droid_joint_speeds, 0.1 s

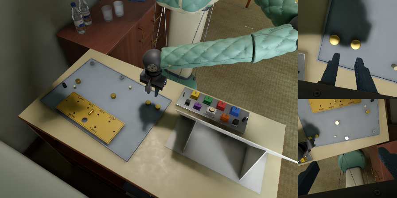R joints 115 35 -93 101 -68 97 -113, 736 -80 1365, 0 0 -100, 0 -100 0, 110. L joints 90 46 -109 112 82 -72 71, 702 186 930, 0 0 -100, 7 -100 0, 29. Torso joints 764. Camera 1184 457 1660, -49 -30 -82, -53 85 1

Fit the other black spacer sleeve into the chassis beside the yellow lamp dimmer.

[0.08, -0.03, 0.05, -0.08, 0.08, 0.09, -0.03, 0.00, 0.14, -0.44, 0.03, -0.21, 0.21, -0.06, 0.17, 0.74, -0.089]
